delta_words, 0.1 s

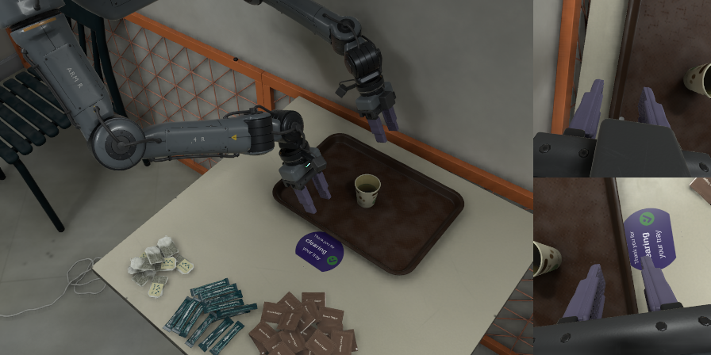R 50 1018 824, 33 90 -28, -67 1 -75, 44. L 241 1019 1042, 33 90 -29, -66 0 -75, 44. Base. Camera 1879, -5 75 66, 100 7 0

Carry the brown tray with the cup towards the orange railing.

R left 4 up 13 away 4 tipaway 0 L left 4 up 13 away 4 tipaway 0 B500500500
